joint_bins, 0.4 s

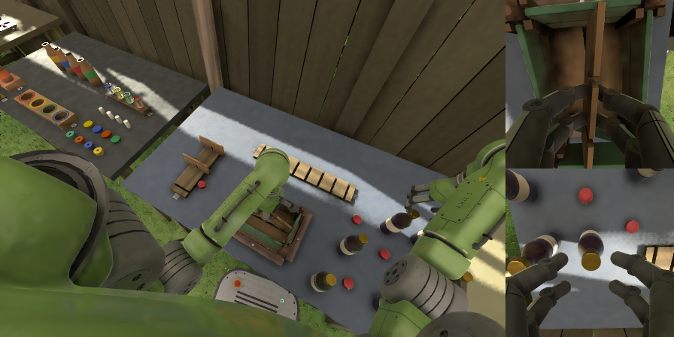R joints 25 -13 81 45 118 150 14, 468 -380 197, 0 0 -100, 20 98 0, 46, tips 19 -31 146, 18 31 147, -18 30 146, -18 -31 147. L joints -26 -42 76 75 57 -141 63, 352 56 118, -4 -2 -100, -95 31 3, 0, tips 18 9 147, 18 -6 146, -18 -8 146, -18 8 146. Torso joints 766. Base. Camera 97 20 798, 49 17 -85, 32 -95 0

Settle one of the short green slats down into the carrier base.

128 130 127 127 128 128 129 93 128 128 128 128 128 128 128 128 128 128 128 128 133 136 106 126 113 158 124 0 128 128 128 128 128 128 128 127 129 128 129 128 128 128 128 128
